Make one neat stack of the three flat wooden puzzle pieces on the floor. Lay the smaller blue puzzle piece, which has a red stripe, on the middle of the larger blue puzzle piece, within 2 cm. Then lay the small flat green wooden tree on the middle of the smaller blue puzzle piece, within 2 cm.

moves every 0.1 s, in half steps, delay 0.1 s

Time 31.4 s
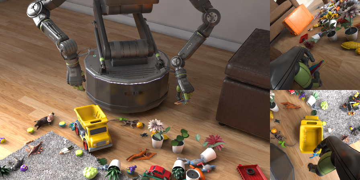C532 R447708593521578559499561421023t515520624i515573626m506543575r490540566l479539559e388637640 L570739611497598482461516591019t517477607i518432608m506455563r490458556l478458551e607638661

R585474450515518499500t500499500 L444426465481510502500e508488490
R583472449513518499500 L431440462481512502500e491502484
R583474451512516501500 L419454459481512502500e474514478
R585474450514516501500 L415464458482510500500e463524473
R585474450514516501500 L410472461482510500500e455528471
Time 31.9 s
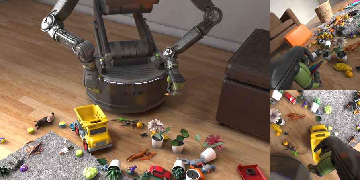C532 R471701579532569565486571431024t515520624i515574626m506543575r490540566l479539559e409647623 L550723600494594466470531590019t517477607i518432608m506455563r490458556l478458551e603639656

R583474451514516501500 L412474462481512502500e451526471
R585474451515518499500 L411472459481512502500e450524468
R583478457515518499500 L413472460482510500500e445522469
R578488472512516501500 L418472463482510500500e447520472
R568502489510514500500 L427476467485508503500e450516474
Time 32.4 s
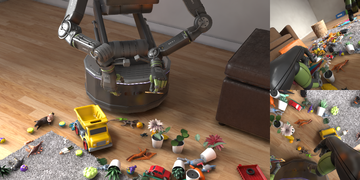C532 R494694568542560568476579444024t515520624i515574626m506543575r490540566l479539559e432646609 L526715589490586451479547586019t517477607i518432608m506455563r490458556l478458551e589645648

R555518512508512500500 L445482473489506502500
R540528530506508499500 L461488481492504500500
R529530533504506501500 L481494492
R522524530504506501500 L494498499
R513514517
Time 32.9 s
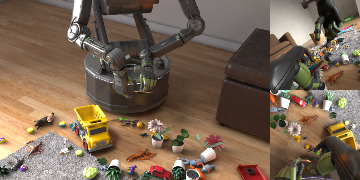C532 R505701574547556568472583451024t515520624i515574626m506543575r490540566l479539559e439649612 L516711585488583445482552583019t517477607i518432608m506455563r490458556l478458551e583647645

hold
L502502500500502500500
hold
hold
hold
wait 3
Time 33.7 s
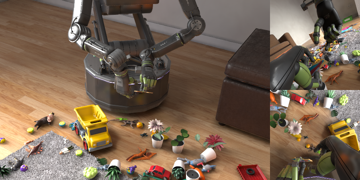C532 R505701575548556568472583451024t515520624i515574626m506543575r490540566l479539559e439650612 L517712585487583446483552583019t517477607i518432608m506455563r490458556l478458551e583647645

R500502498
hold
R500500500
hold
R505504505t500505500i500494500
R513514515
R519520525t500505500i500494500
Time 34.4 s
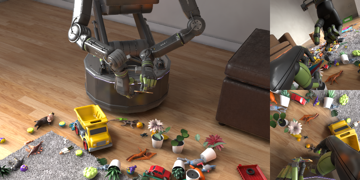C532 R506703576548556568472583451019t515523624i515570626m506543575r490540566l479539559e439650613 L517712585487583446483552583019t517477607i518432608m506455563r490458556l478458551e583647645

R521522527t500504500i500494500
R519522525t500504500i500494500
R517520522t500504500i500494500
R513514517t500504500i500494500
R506506508t500504500i501494500
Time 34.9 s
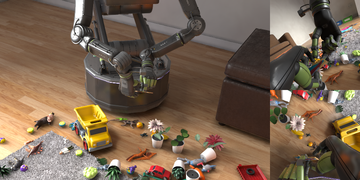C532 R511708583548556568472583451008t515529624i515561626m506543575r490540566l479539559e441653617 L517712585487583446483552583019t517477607i518432608m506455563r490458556l478458551e583647645

Rt500504500i501493500
Rt500504500i501493500
Rt500504500i501493499
Rt500505500i500499499
Rt500505500
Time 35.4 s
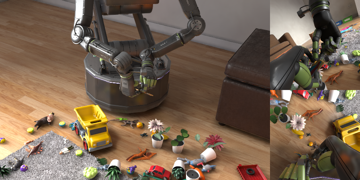C532 R511708583548556568472583451000t515535624i517553626m506543575r490540566l479539559e441653617 L517712585487583446483552583017t517476607i518433608m506455563r490458556l478458551e583647645

Rt500505500
Rt500503499i501496499m500500499r500500499
Rt501510496i502488496m500500497r500500497l500500498
Rt501512495i502485494
Rt501512495i502487495m500500497r500500497l501500497 Li501508497r500499500
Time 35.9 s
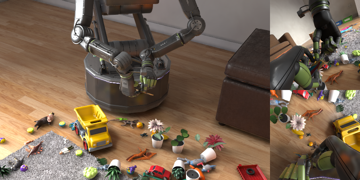C532 R511708583548556568472583451000t516541623i517549624m506543572r490540564l478539558e441653617 L517712585487583446483552584017t517476607i518433608m506455563r490458556l478458551e583647645

Rt500504498i501494498m500500497r500500497
Rm500500497r500500497l501501498
Rt500492501i499511501m500500504r500500502l500500502
R500500500t500484501i498520501l500500502
R498498498i498519501
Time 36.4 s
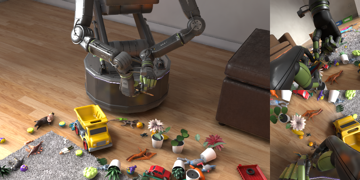C532 R511708583548556568472583451004t515533624i516559625m506543573r490540564l479540557e441653617 L517712585487583445483552583017t517476607i518433608m506455563r490457556l478458551e583647645

Rr500500502l500500502 L500500500
hold
R500500498
hold
R500500500500502502500
R500500502497504503500
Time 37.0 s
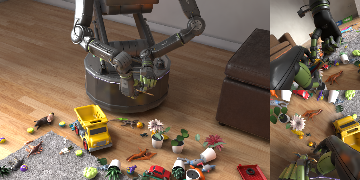C532 R510708582548556567472583451019t515523624i515570625m506544574r490540566l479540559e441653617 L516712585487583446483552583017t517476607i517433608m506455563r490457556l478458551e583647645

R499500504497506503500
R499500504497506503500
R499500504497506503500
R499500504497506503500
R499500504497506503500
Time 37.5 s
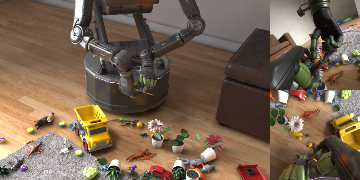C532 R510708583550560563467580451019t515523624i515570625m506544574r490540566l479540559e440654619 L516712585487583446483552583017t517476607i517433608m506455563r490457556l478458551e583647645

R500500502497506505500
R500500502497506505500
R499500504497506503500
R499500504497506503500
R499500504497504503500
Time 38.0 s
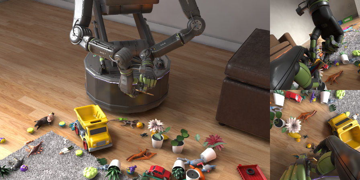C532 R510708584551563558461577450019t515523624i515570625m506544574r490540566l479540559e439655621 L516712585487583446483552583017t517476607i517433608m506455563r490457556l478458551e583647645

R500500502497504503500
R500500502497506503500
R500502502497506503500
R500502502497506503500
R501502504497506503500
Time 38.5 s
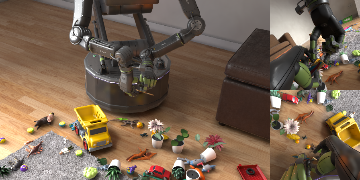C532 R509708584552567554456574450019t515523624i515570625m506544574r490540566l479540559e438656622 L516712585487583446483552583017t517476607i517433608m506455563r490457556l478458551e583647645

R501502506497504503500
R503504505
R505506505
R505506503
hold
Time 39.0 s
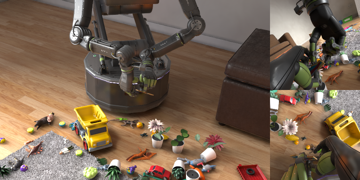C532 R510709586552569551453573450019t515523624i515570625m506544574r490540566l479540559e438656623 L516712585487583446483552583017t517476607i517433608m506455563r490457556l478458551e583647645

hold
hold
Rt500505500i500495500
hold
Ri500494500
Rt500504500i500494500
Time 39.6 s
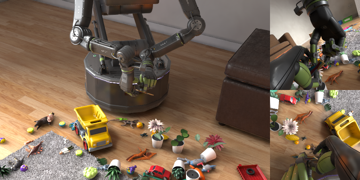C532 R510710586552569551453573450012t515528624i515565626m506543574r490540566l479540559e439656623 L516712585487583446483552583017t517476607i517433608m506455563r490457556l478458551e583647645

Ri501494500
Rt500504500i501494500
Rt500504500i501494500
Rt500504500i501494500
Rt500504500i501494500
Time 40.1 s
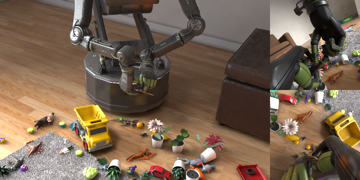C532 R510709586552569551453573450001t515533624i516556626m506543574r490540566l479540559e439656623 L516712585487583446483552583017t517476607i517433608m506455563r490457556l478458551e583647645

Rt500504500i501495499
Rt500504500i500496499
Rt500502500i500499499
Rt500506498i501492497m500500499
Rt501513495i502484494m500500497r500500497l500500498
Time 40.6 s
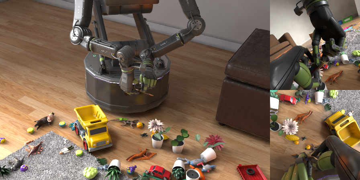C532 R510710586552569551453573450000t515537624i517552625m506544574r490540566l479540559e439656623 L516712585487583446483552583017t517476607i517433608m506455563r490457556l478458551e583647645

Rt502519492i504479491
Rm500500497r500500497l501500497
Rm500500497r500500497
Rm500500497r500500497l501501498
Rm500500497r500500497l500501498
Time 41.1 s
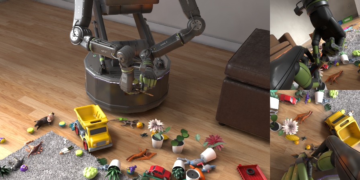C532 R510710586552569551453573450000t515538624i517551625m506544569r490540561l479540555e439656623 L516712585487583446483552583017t517476607i517432608m506455563r490457556l478458551e583647645

hold
Rm500500497r500501497l500500498
hold
Rm500500497l500501498
hold
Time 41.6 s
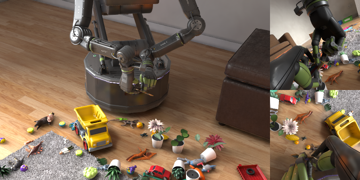C532 R510710586552569551453573450000t515538624i517551625m506544565r490541557l478541552e439656623 L516712585487583446483552583017t517476607i517432608m506455563r490457556l478458551e583647645

Rm500501498r499501499
hold
hold
Rr500502499l500500499
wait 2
Lt500497498i501504499
L500498500t499500500i500501500
Lt500502500i500498500
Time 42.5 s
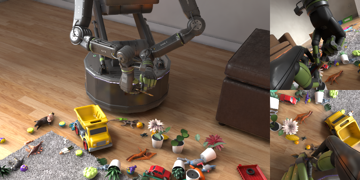C532 R510710586552569551453573450000t515538624i517551625m506545563r490543556l478542551e439656623 L516712585487583446483552584017t517475607i518432608m506455563r490457556l478458551e583647645

Lt499505501i499496500
Lt499510501i499489499m500501503r500501502l500501501
R500500500 L502498500t499507500i499491499m500500506r500500504l501503503
L504484511m500500506r500501504l500501504
L508470520m500500506r500503504l500501503
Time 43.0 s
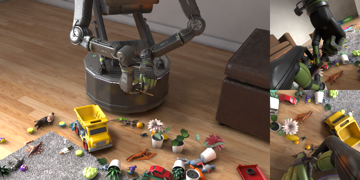C532 R510709586552569551453573450000t515538624i517551625m506545563r490543556l478542551e438656623 L517711585487583446483552584031t516484607i516422608m506456568r490458559l478460553e584647645

L515466524m500501505r500502504l501501505
R498498498 L521470523r500502503e532484505
R487492487 L527480516506500499500m500500502r500500502l501500504e533478501
R473486475 L531492509515502497500r500500502l500500502e535476500
R461488481498504500500 L538498506522504495500e540468497
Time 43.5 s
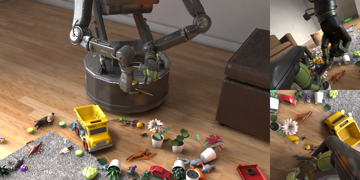C532 R508708584552569551453573450000t515538624i517551625m506545563r490543556l478542551e436656622 L522703591488585449483549585031t516485607i516422607m506457574r490460564l479461559e593642646

R456496496496510499500 L544502504528506492500r500500502
R445502506493518496500 L552506504531506491500
R438504513489526495500e427506549 L557508503533506491500
R426506518487532495500 L561510501533506491500
R419510523487532495500 L561512501533506491500e535448491
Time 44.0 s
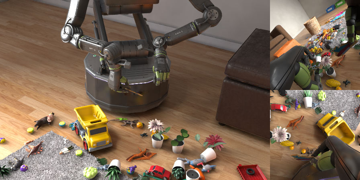C532 R493708584561570537447571453000t515538624i517551625m506545563r490543556l478542551e420657633 L536705593493596474491525596031t516485607i516422607m506456574r490460566l479461560e605630645

R415512524485532495500 L557514501530506493500e527452490
R415510524485534495500 L553512500526504494500e521458490
R414510526485534495500 L541510501520504494500
R414510526485532495500 L527506500513504495500
R414512526487532495500 L514504501509502498500
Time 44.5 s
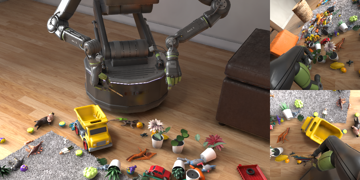C532 R470711590572570505437567461000t515538624i517551625m506545563r490543556l478542551e400651657 L549709594499600498497502600031t516485607i516422607m506456574r490460566l479461560e610620643

R417512524487532495500
R418516527485534495500
R419520531485534495500e479466585
R415526538486530497500
R413532542486528497500
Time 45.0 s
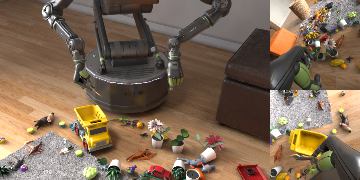C532 R447715597572564473430567473000t515538624i517551625m506545563r490543556l478542551e392641680 L550709595500600500497500600031t516485607i516422607m506456574r490460566l479461560e610620643

R414536544487528495500
R413542548489528495500
R415544549488528497500
R420548547486528497500
R433562542489526495500
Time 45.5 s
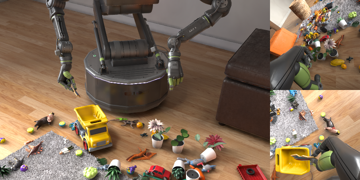C532 R423726609564557448427567483000t515538624i517551625m506545563r490543556l478542551e397636698 L550709595500600500497500600031t516485607i516422607m506456574r490460566l479461560e610620643

R447576535491524496500
R471590520492516498500
R494598509496508499500
R510590500500504500500
R519580498500504502500
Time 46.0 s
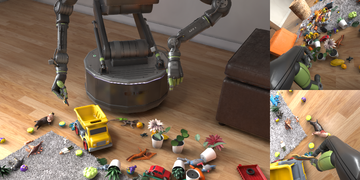C532 R413749615557550435428568489000t515538624i517551625m506545563r490543556l478542551e408648691 L550709595500600500497500600031t516485607i516422607m506456574r490460566l479461560e610620643

R530568496
R534556495
R530544494
R528536496
R517520498
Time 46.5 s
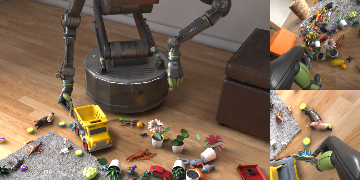C532 R421765613556550434427568490000t515538624i517551625m506545563r490543556l478542551e419658680 L550709595500600500497500600031t516485607i516422607m506456574r490460566l479461560e610620643

R504506499502500500500
hold
hold
hold
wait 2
R498496502
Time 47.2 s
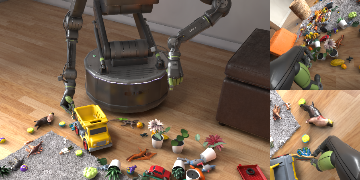C532 R422767613556551434427568490000t515538624i517551625m506545563r490543556l478542551e420659679 L550709595500600500497500600031t516485607i516422607m506456574r490460566l479461560e610620643

hold
R500498500
hold
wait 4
Re489496493
R502500500
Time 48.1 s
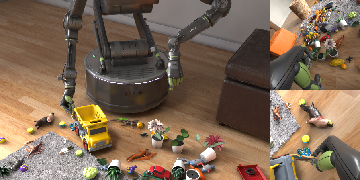C532 R422766613556551434427568490000t515538624i517551625m506545563r490543556l478542551e419658679 L550709595500600500497500600031t516485607i516422607m506456574r490460566l479461560e610619643

Re483496492
hold
Re483496492
R502500498
R505504495497500505500
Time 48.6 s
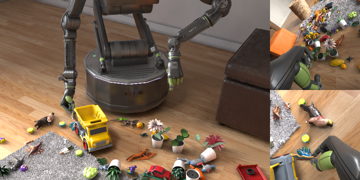C532 R422767614556551434427567490000t515538624i517551625m506545563r490543556l478542551e416658677 L550709595500600500497500600031t516485607i516422607m506456574r490460566l479461560e610620643

R509510496496500509500
R511512496495502511500
R509510496495502511500
R509510496495500511500
R507510497498500510500
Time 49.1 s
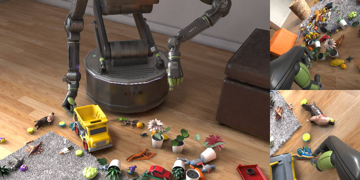C532 R424769612551553432421560488000t515538624i517551625m506545563r490543556l478542551e424661674 L550709595500600500497500600031t516485607i516422607m506456574r490460566l479461560e610620643

R505508497
R504508499
R504510499
R502510500
hold
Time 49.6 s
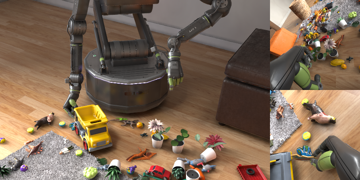C532 R425772612549554432419558487000t515538624i517551625m506545563r490543556l478542551e427663670 L550709595500600500497500600031t516485607i516422607m506456574r490460566l479461560e610620643

hold
hold
Rt501513496i502488495
R500496500t500503499i500497499
Rt500498500i500501500
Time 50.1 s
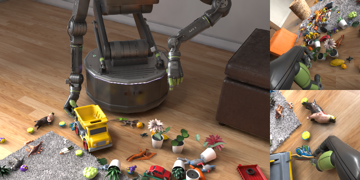C532 R425773612549554432419558487000t515537624i517551625m506545563r490543556l478542551e427662670 L550709595500600500497500600031t516485607i516422607m506456574r490460566l479461560e610620643

Rt500497500i499503500
R500500500t500494500i499508500m500500501r500500501l500500501
Rt500480500i498524499m500500504r500498504l500499504
R498498502i499522500m500499504r500499503l500499503
R497496505500500502500t500490500m500499507r500498506l501498505
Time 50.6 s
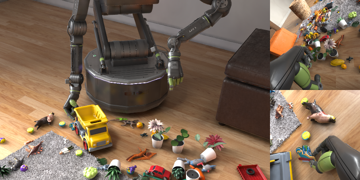C532 R425772612549554432419558487018t515523624i515567625m507544566r490542558l478541553e427662670 L550709595500600500497500600031t516485607i516422607m506456574r490460566l479461560e610620643

R496494509i499509501m500499507r500500504l501500503
R495494511i499508500m500500506r500500504l500500503
R495492515i499507500r500500502l500500502
R494490517i499506500r500500502
R496484516
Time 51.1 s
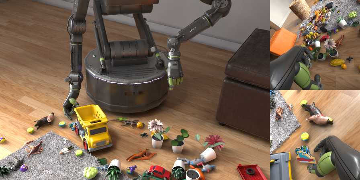C532 R424771615549554431419557488028t515518624i515578625m506544574r490541564l478540558e425661676 L550709595500600500497500600031t516485607i516422607m506456574r490460566l479461560e610620643

R497478512i500499500r500500501l501500501
R498468510i500497500r500499501
R498456508
R498442508i500498500l500499501
R496430507
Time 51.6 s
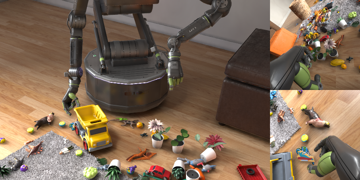C532 R424762618549554432419557488028t515518624i515577625m506544574r490540566l479540559e426656691 L550709595500600500497500600031t516485607i516422607m506456574r490460566l479461560e610620643

R496436507
R497454503
R500476500498500502500
hold
R500498498
